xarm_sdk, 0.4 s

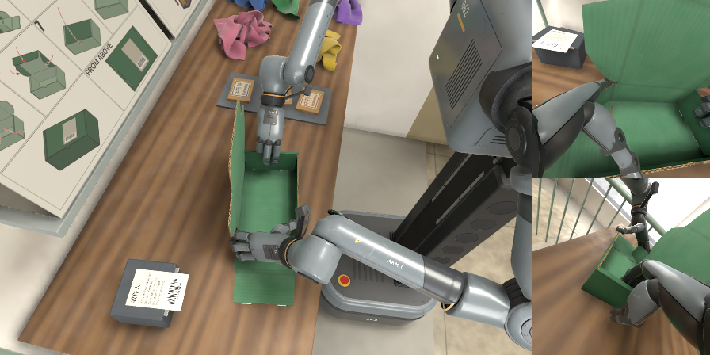R 461 -13 52, 2 9 -100, 3 100 9, 35, tips 16 21 123, 26 72 125, 6 73 125, -13 42 71. L 448 211 49, -2 -73 -69, -94 -22 26, 96, tips 16 37 106, 32 -130 106, 6 -131 107, -21 -131 103. Base. Camera 424 582 808, 5 -56 -83, -99 -11 2
right.set_servo_cartesian([460.8, -13.2, 52.5, 174.9, 1.2, 178.2])
right.set_gripper_position(314)
right.move_thumb(16.3, 20.9, 123.4)
right.move_index(25.8, 72.3, 124.6)
right.move_middle(5.6, 73.3, 124.6)
right.move_ring(-13.2, 42.2, 70.9)
left.set_servo_cartesian([448.0, 210.8, 49.5, 159.5, -42.9, -62.6])
left.set_gripper_position(850)
left.move_thumb(16.5, 37.1, 105.9)
left.move_index(31.8, -129.8, 105.8)
left.move_middle(5.6, -131.3, 107.2)
left.move_ring(-20.6, -131.2, 103.4)
base.move(0.0, 0.0, 0.0)

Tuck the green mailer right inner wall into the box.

right.set_servo_cartesian([460.0, -14.2, 36.5, 190.1, -1.2, 178.3])
right.set_gripper_position(289)
right.move_thumb(16.4, 20.7, 123.4)
right.move_index(25.8, 73.0, 124.6)
right.move_middle(5.6, 67.8, 122.7)
right.move_ring(-13.1, 40.5, 68.8)
left.set_servo_cartesian([450.0, 211.8, 39.4, 161.3, -43.3, -64.1])
left.move_thumb(7.1, 31.0, 109.4)
left.move_index(31.8, -128.1, 107.9)
left.move_middle(5.6, -130.9, 107.4)
left.move_ring(-20.5, -130.8, 103.2)
